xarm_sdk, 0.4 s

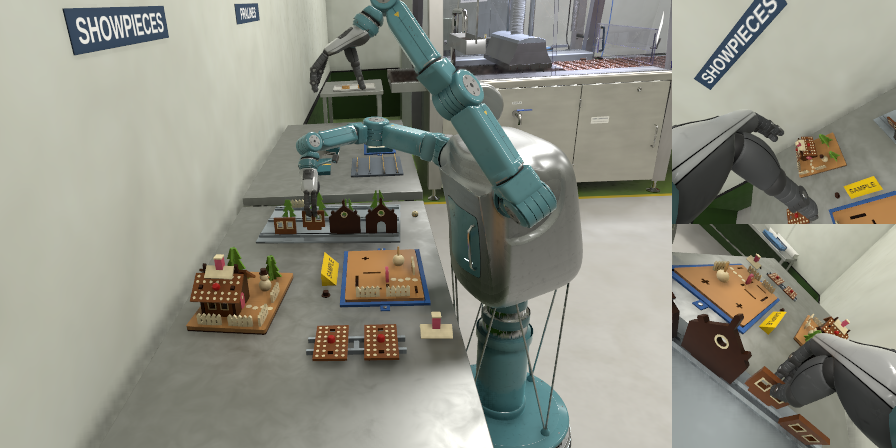R 548 -264 97, 0 1 -100, 31 95 1, 3, tips 15 37 124, 21 55 126, 4 56 125. L 496 9 525, 6 0 -100, -100 0 -6, 96, tips 15 12 123, 21 -106 124, 4 -106 125. Base. Camera 747 1290 711, -16 -91 -39, -98 20 -6
right.set_servo_cartesian([548.2, -264.5, 97.2, 179.5, -0.4, 162.0])
right.set_gripper_position(29)
right.move_thumb(15.0, 37.4, 124.3)
right.move_index(21.2, 55.2, 126.0)
right.move_middle(3.8, 56.1, 125.1)
left.set_servo_cartesian([496.0, 9.3, 524.6, -176.5, 0.1, -90.0])
left.set_gripper_position(850)
left.move_thumb(15.2, 12.0, 123.1)
left.move_index(21.2, -105.7, 124.2)
left.move_middle(4.1, -106.2, 125.3)
base.move(0.0, 0.0, 0.0)

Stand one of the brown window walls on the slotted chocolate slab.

right.set_servo_cartesian([522.8, -196.3, 98.1, 174.8, -2.6, 163.1])
right.set_gripper_position(0)
right.move_thumb(16.8, 50.3, 120.0)
right.move_index(20.4, 46.7, 122.9)
right.move_middle(4.4, 52.7, 124.0)
left.set_servo_cartesian([496.0, 9.4, 524.6, -176.5, 0.1, -90.0])
base.move(-0.1, -0.1, 0.0)
